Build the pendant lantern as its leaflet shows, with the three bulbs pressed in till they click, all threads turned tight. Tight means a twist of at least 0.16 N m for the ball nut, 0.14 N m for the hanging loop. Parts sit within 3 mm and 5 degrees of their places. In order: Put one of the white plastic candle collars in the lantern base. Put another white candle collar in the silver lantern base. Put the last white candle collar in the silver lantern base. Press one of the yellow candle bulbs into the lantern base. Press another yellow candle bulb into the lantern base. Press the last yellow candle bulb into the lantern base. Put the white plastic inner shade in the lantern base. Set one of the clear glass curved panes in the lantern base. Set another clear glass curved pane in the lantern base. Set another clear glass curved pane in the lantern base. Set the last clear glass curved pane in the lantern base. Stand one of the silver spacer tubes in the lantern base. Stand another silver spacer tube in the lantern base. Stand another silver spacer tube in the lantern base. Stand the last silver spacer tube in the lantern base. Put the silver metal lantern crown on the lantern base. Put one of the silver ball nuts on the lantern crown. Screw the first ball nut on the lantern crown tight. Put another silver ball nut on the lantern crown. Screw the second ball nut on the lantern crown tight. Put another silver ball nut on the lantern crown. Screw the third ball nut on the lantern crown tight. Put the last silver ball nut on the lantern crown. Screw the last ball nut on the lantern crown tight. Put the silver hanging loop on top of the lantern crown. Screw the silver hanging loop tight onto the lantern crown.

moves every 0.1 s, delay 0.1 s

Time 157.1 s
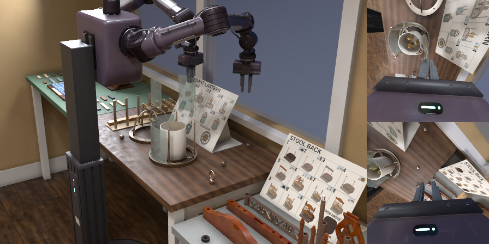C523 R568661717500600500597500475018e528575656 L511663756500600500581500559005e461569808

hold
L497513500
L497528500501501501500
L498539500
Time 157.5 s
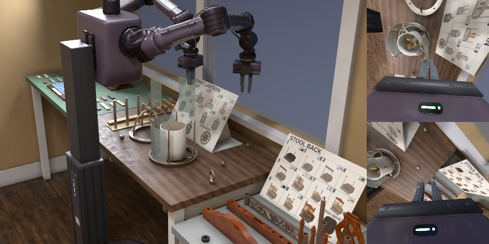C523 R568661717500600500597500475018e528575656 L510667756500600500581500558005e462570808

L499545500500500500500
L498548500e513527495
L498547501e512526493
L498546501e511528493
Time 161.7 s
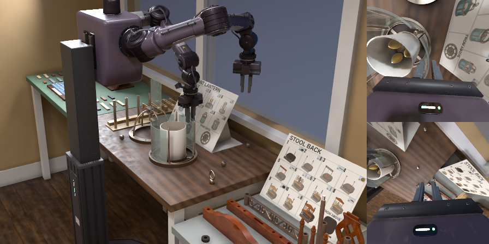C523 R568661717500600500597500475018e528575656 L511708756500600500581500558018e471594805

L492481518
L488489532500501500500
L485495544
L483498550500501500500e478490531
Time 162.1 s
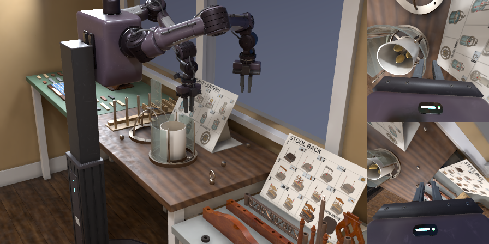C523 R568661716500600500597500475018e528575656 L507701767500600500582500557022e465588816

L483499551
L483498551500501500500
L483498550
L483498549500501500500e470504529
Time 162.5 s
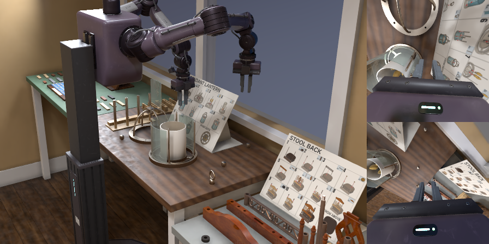C523 R568661717500600500597500475018e528575656 L501700787500600500583500556022e456585826

L483499550e466512531
L482499551500501500500e464515529
L482499551501501500500e466512523
L482499551501501500500e468511518
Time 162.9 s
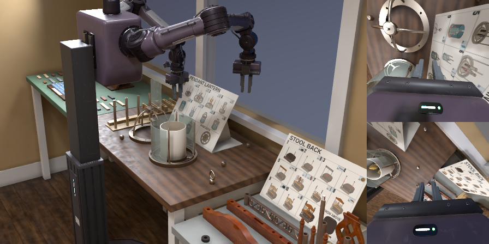C523 R568661717500600500597500475018e528575656 L494700812501600499584500555022e436589842

L482498550e467510516
L484498550e469509513
L483498550500501500500e475511509
L483498550e479505506
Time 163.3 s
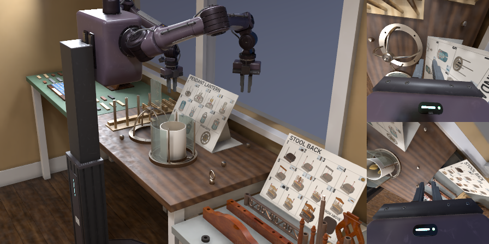C523 R568661717500600500597500475018e528575656 L487699832501600500584500554022e424592848

L484498550500501500500e481507505
L484498550e484509504
L482499549
L483498549501501500500
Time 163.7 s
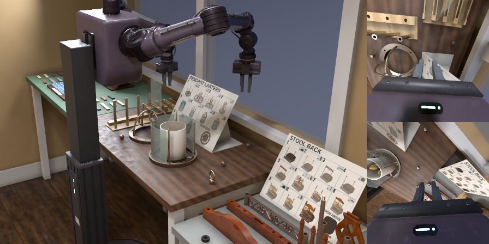C523 R568661717500600500597500475018e528576656 L480699855500600499585500553022e413595851

L484498550
L484498550501501500500e500508501
L483498549e506508500
L484499546500501500500e513503499
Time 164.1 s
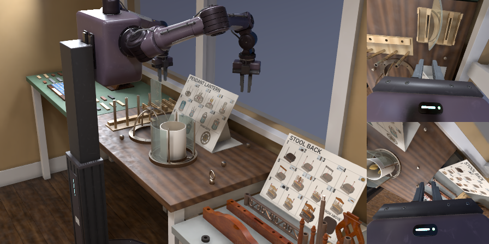C523 R568661717500600500597500475018e528575656 L472698880500600500586500552022e411598851

L487499541e517507498
L490505528e515514498
L494510513
L497507504
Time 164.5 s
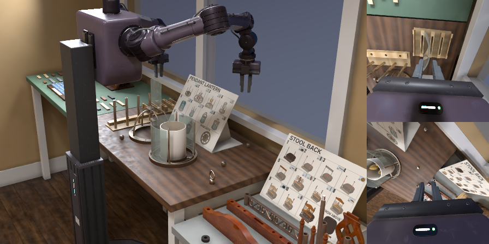C523 R568661717500600500597500475018e528575656 L468699896500600499586500551022e414601851

L499501500
hold
hold
hold
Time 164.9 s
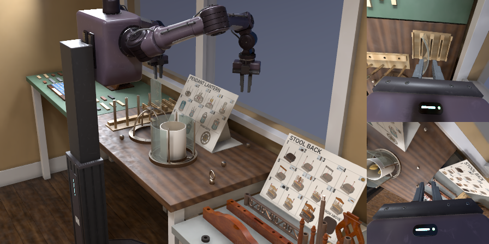C523 R568661717500600500597500475018e528575656 L467701897500600500586500551022e415602851

hold
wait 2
L500499497
hold
hold
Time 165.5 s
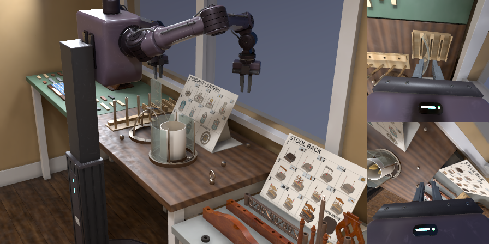C523 R568661717500600500597500475018e528575656 L468701897500600500586500551022e415602851

hold
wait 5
L500509499
L500520500
L500523499
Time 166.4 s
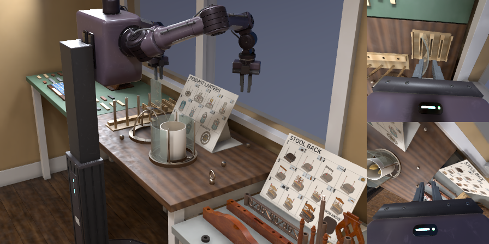C523 R568661717500600500597500475018e528575656 L468706897500600500586500551022e417605850

L499520499
L499511499
hold
L499498498501500500500
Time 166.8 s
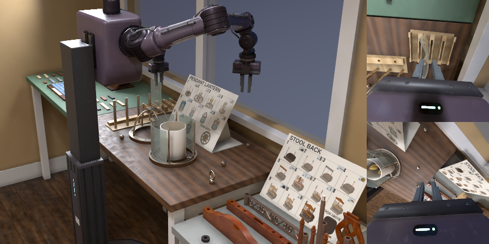C523 R568661717500600500597500475018e528575656 L468712897500600499586500551022e419608850

L498498498501500500478
hold
hold
hold
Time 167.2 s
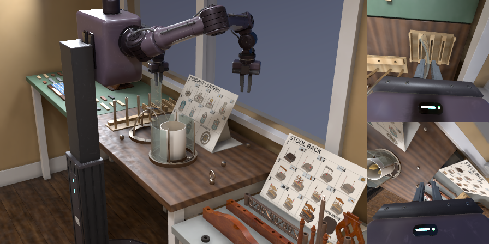C523 R568661717500600500597500475018e528575656 L468712897500600500586500551009e419608850

hold
hold
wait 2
L499485499
L499469499
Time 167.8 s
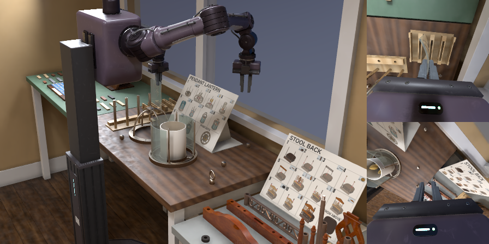C523 R568661717500600500597500475018e528575656 L468711897500600500586500551005e419608850

L499457498
L499451497
L499448498
L499448498
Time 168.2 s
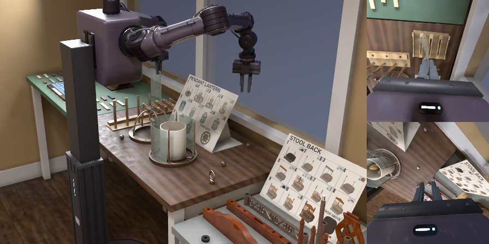C523 R568661717500600500597500475018e528575656 L468692897500600500586500551005e414600851

L500449498e503478497
L500451498e506477496
L500458498
L499468498
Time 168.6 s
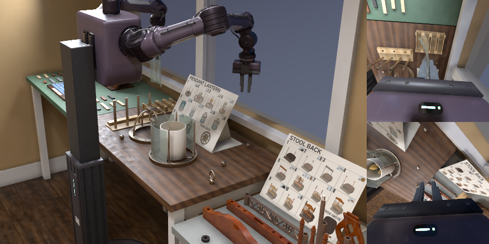C523 R568661717500600500597500475018e528576656 L468671897500600500586500551005e411590850

L499482498
L499494499
hold
hold
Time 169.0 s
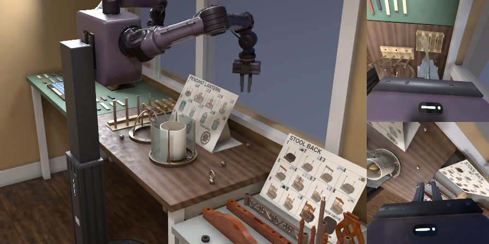C523 R568661717500600500597500475018e528576656 L468665897500600500586500551005e411586849

hold
B494494500
B484485500
B474475500
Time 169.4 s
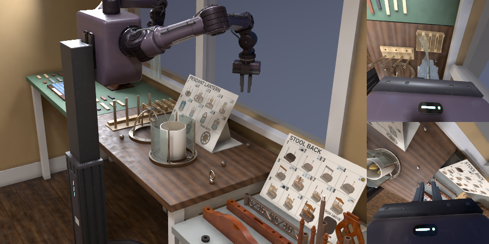C523 R567661715500600499597500475018e526576651 L467666895500600500586500551005e410586845

B466467499
B460462499
B459461499
B462463500
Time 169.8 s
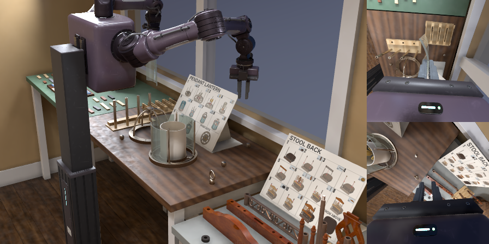C523 R562661692500600500597500474018e522576634 L462664873500600501586499551005e405586829

B468469500
B476477500
B486487500
L498501504
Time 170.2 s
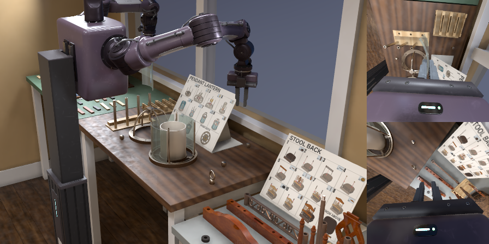C523 R558661674500600500597500474018e518575615 L458664854500600501586500551005e403587807

hold
hold
hold
hold
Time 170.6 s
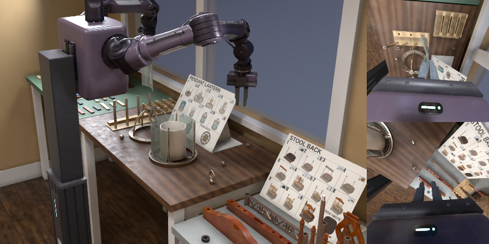C523 R558661677500600499597500474018e517576614 L458665857500600500586500551005e402586808

hold
hold
hold
hold
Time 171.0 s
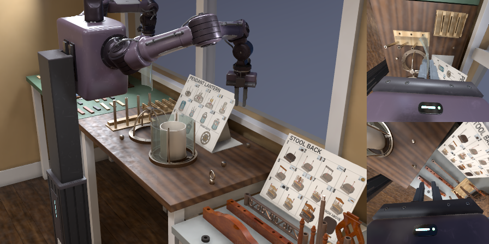C523 R557661675500600500597500474018e517576614 L458664855500600501586499551005e401586808

hold
L504498484500505500500e499493498
L509496466500510500500e494490498
L513495455500513500500
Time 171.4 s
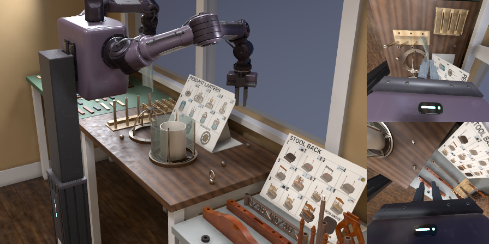C523 R558661676500600500597500474018e517576614 L460665851500600500589500546005e400585808

L516495450500515500500e499493498
L517496449500515500500e503490497
L517497449500516500500e507491497
L517497450499516500500e510493497
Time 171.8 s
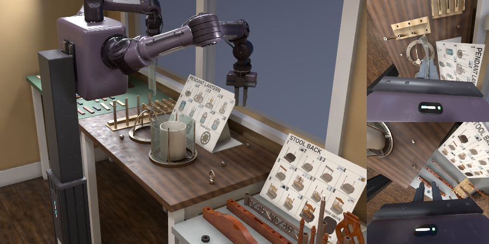C523 R558661675500600500597500474018e517575614 L468663827500600501598499522005e397581807

L517497450499515500500e514495497
L517496450500516500500e517494496
L516496449500516500500e521486492
L516496449500515500500e523484490
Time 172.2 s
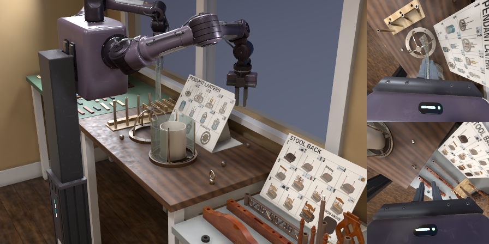C523 R558661675500600500597500474018e517575614 L475663808500600501600500500005e401579806

L516497450500515500500e525490491
L517497451499516500500e526493491
L516497451499516500500e530493488
L516497451500516500500e531493486
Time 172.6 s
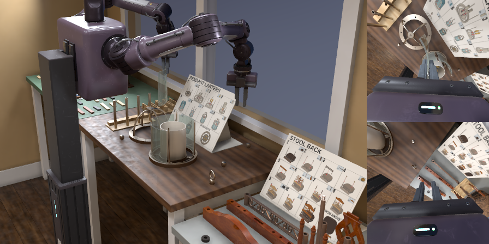C523 R558661675500600500597500474018e517575614 L484662783500600500596500473005e413572800

L516497450500516500500e532494484
L516497450500515500500e533495482
L516496450500515500500e533495480
L516496451499516500500e533496477
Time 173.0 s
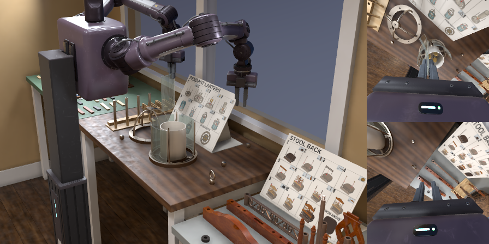C523 R558661675500600500597500474018e517575614 L491661761500600501587501451005e427569792

L516497451499516500500e532497475
L516497451500515499500e532497472
L515497452500515499500e531497469
L515499452500516500500e529500468
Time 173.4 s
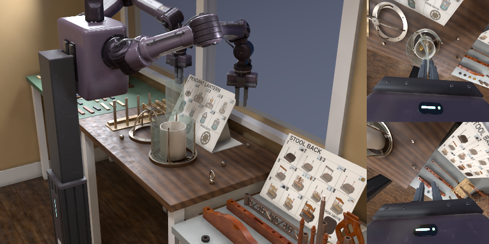C523 R558661675500600500597500474018e517575614 L499660738500600501573500431005e441568780

L514502454500515500500e527502466
L511505465499511500500e521503473
L507506477499507499500
L502504490500504499500
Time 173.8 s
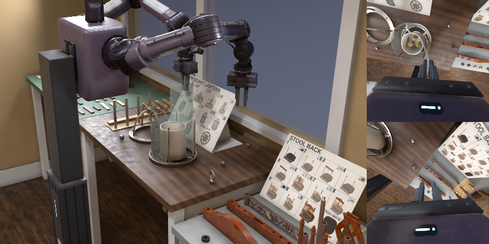C523 R558661675500600500597500474018e517575614 L505662723500600500560500420005e449568770

L499500498
hold
hold
hold
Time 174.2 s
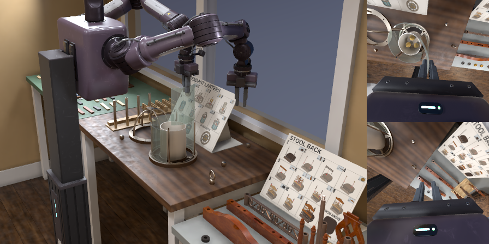C523 R558661675500600500597500474018e517575614 L505663721500600500558500419005e451569768

hold
hold
L497499501
L496499503
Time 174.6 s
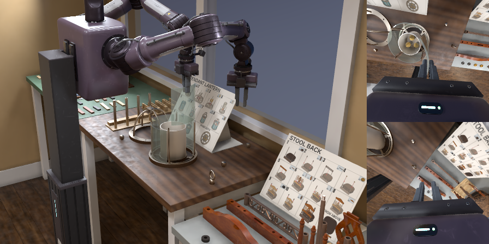C523 R558661675500600500597500474018e517575614 L505663721500600500558500419005e451569767

hold
hold
hold
hold
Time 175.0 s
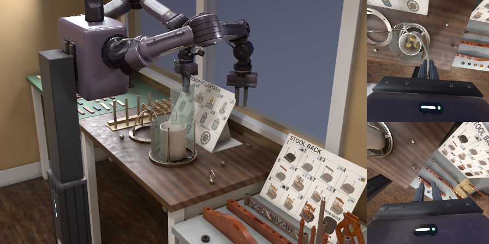C523 R558661675500600500597500474018e517575614 L505663722500600500558500419005e450569768

L498513499
L498529499
L498540500
L499545500
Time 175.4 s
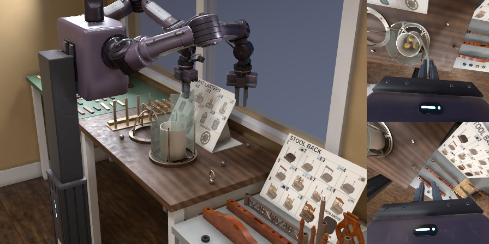C523 R558661675500600500597500474018e517575614 L505672721500600500558500419005e452572768

L498547500
L497546500
L497546500e511527493
L498543500e510526491
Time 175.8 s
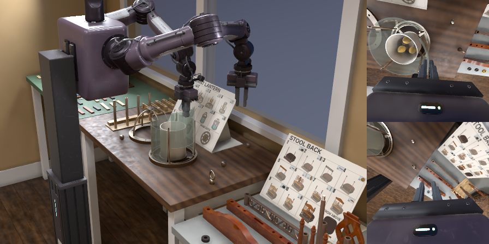C523 R558661675500600500597500474018e517575614 L505693721500600500558500419005e458585767

L498533500e507523494
L498522500e505515494
L498511501e503508496
hold
